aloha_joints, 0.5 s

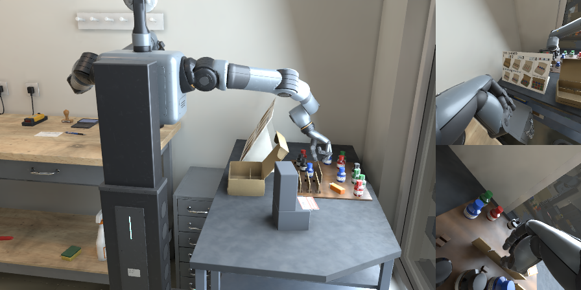R joints 18 85 -45 68 -125 68 -94, 394 -676 80, -21 0 -98, 3 -100 0, 14, tips 16 32 124, 25 62 125, 6 62 124, -13 40 67. L joints 52 47 -34 136 74 -86 54, 420 -18 396, -26 -19 -95, -78 62 9, 0, tips 24 -44 80, 23 -47 124, 6 -44 75, -13 -40 67. Torso joints 772. Base. Camera -1327 -502 723, 93 16 -33, 17 -99 0
[0.909, 0.825, -0.593, 2.379, 1.291, -1.500, 0.949, 0.00, 0.024, -0.044, 0.080, 0.023, -0.047, 0.124, 0.006, -0.044, 0.075, -0.013, -0.040, 0.067, 0.319, 1.487, -0.792, 1.180, -2.177, 1.178, -1.641, 0.14, 0.016, 0.032, 0.124, 0.025, 0.062, 0.125, 0.006, 0.062, 0.124, -0.013, 0.040, 0.067, 0.772, 0.000, 0.000, 0.000]

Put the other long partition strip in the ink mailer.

[0.908, 0.825, -0.592, 2.381, 1.291, -1.500, 0.949, 0.00, 0.023, -0.044, 0.081, 0.023, -0.048, 0.124, 0.006, -0.044, 0.075, -0.013, -0.040, 0.067, 0.330, 1.405, -0.814, 1.100, -2.226, 1.132, -1.634, 0.06, 0.016, 0.037, 0.123, 0.024, 0.057, 0.124, 0.006, 0.059, 0.124, -0.013, 0.040, 0.067, 0.772, 0.000, 0.000, 0.000]
